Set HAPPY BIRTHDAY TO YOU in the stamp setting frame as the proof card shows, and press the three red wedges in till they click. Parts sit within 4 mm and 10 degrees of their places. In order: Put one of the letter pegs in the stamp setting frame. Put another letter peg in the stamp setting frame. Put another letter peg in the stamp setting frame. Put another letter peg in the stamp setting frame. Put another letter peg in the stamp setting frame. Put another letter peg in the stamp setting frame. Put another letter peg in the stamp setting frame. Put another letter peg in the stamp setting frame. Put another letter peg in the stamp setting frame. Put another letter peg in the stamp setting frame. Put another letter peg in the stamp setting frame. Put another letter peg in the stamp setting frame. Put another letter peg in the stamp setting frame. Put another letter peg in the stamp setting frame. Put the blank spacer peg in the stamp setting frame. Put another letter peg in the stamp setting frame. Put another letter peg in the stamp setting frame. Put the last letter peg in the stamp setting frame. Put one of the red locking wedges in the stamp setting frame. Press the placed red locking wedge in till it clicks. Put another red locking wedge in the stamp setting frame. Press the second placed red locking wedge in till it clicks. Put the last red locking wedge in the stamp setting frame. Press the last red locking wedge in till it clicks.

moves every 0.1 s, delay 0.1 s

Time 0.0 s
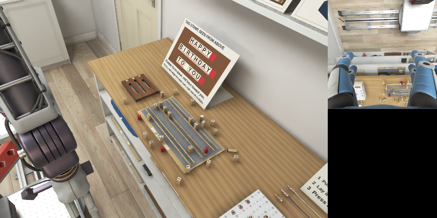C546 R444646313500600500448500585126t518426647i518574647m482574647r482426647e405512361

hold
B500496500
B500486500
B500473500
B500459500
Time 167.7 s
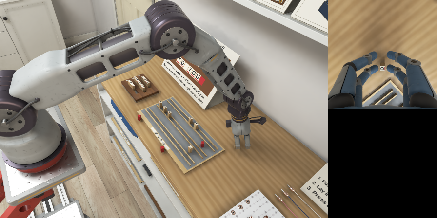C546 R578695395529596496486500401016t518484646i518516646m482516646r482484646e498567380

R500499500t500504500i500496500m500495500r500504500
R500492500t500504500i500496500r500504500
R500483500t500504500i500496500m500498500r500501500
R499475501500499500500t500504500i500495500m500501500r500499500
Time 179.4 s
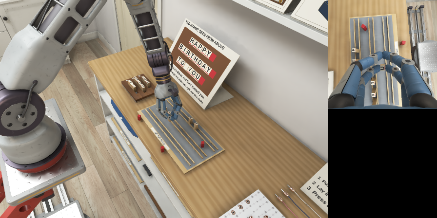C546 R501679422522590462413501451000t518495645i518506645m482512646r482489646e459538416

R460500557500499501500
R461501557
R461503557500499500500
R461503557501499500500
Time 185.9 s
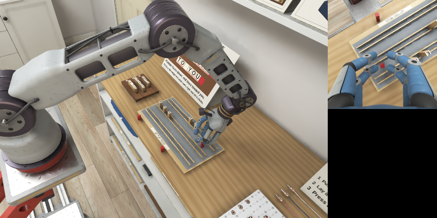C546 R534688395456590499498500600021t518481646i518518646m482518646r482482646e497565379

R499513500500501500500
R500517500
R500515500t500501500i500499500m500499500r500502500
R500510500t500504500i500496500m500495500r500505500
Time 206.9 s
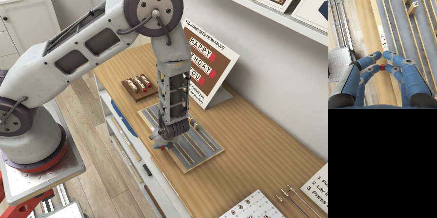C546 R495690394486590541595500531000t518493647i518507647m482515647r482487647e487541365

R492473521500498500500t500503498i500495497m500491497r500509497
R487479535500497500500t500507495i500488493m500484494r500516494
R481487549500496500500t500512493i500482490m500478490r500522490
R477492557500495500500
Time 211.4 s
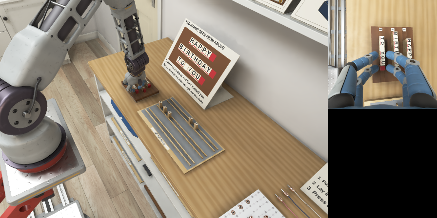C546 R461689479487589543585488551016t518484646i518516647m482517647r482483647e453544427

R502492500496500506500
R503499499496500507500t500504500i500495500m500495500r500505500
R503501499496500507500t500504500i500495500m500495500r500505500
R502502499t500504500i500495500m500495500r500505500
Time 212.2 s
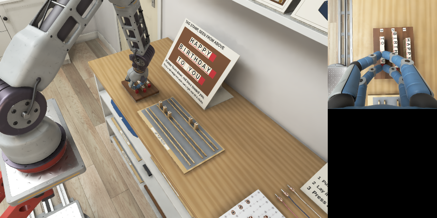C546 R462688479478590538586500551000t518493647i518507647m482507647r482493647e455545426

Rt500516491i500475486m500476486r500524486
R500502500t500525485i500463475m500464475r500536475
R500506500t500526483i500462472m500462472r500538472
R500508500m500463473r500537473
R500508500
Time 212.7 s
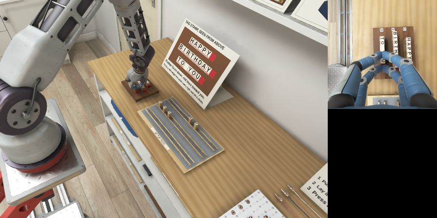C546 R462689479478590538586500551000t518495646i518504646m482505646r482495646e456546427

R500506500t500525484
R500506500
R500505500
hold
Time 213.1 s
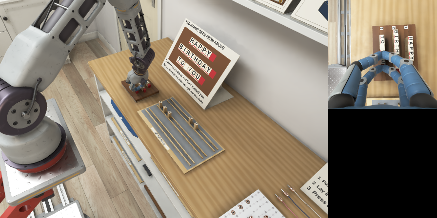C546 R462691479478590538586500551000t518495645i518505646m482505646r482495646e456547427

hold
R500495500
R501484499i500463473m500464474r500536474
R505469494t500517490i500473482m500474483r500526483
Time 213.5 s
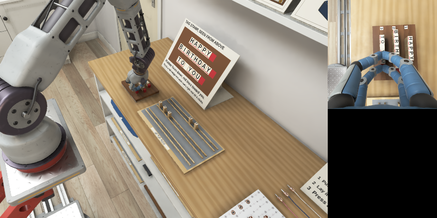C546 R462688479478590538586500551000t518495645i518505646m482505646r482495646e455545426

R510461487t500507497i500488494m500489494r500512494
R516455479t500495501i500505500m500505500r500495500
R521454474t500497501i500503500m500503501r500497501
R524458470t500495501i500506500m500505501r500494501
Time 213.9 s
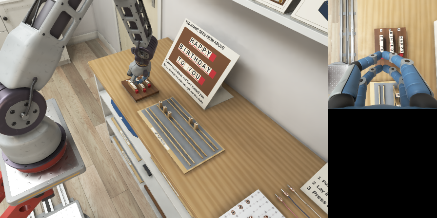C546 R468671471478590538586499551000t518492646i518507646m482508646r482492646e454531414

R523466471t500498500i500503500m500502500r500498500
R518476477t500495500i500505500m500505500r500495500
R511485485t500493500i500507500m500507500r500493500
R505493493t500490500i500510500m500510500r500490500
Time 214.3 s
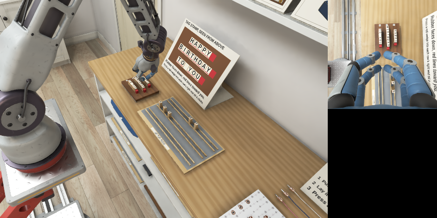C546 R475660461478590538586500551010t518487647i518513646m482513647r482487647e454523403

R502498498499500500500t500489500i500511500m500511500r500489500
Rt500489500i500512500m500512500r500488500
Rt500489500i500512500m500512500r500488500
Rt500489500i500512500m500512500r500488500
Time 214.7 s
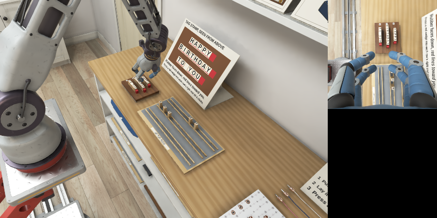C546 R476659460478590537586500551037t518473647i518526646m482526647r482474647e454523403

R500500500t500493500
hold
hold
hold
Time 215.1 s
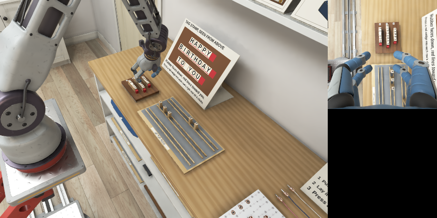C546 R476659460478590537586500551052t518466647i518534646m482534647r482466647e454523403

hold
hold
hold
hold
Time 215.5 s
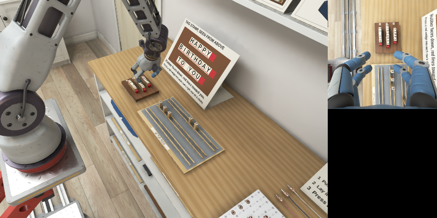C546 R476659460478590537586500551052t518466647i518534646m482534647r482466647e454523403

hold
hold
hold
hold
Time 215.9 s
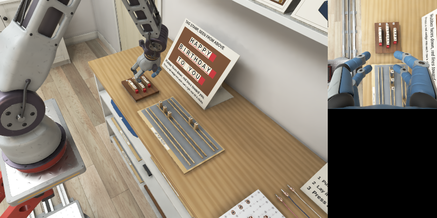C546 R476659460478590537586500551052t518466647i518534646m482534647r482466647e454523403

done
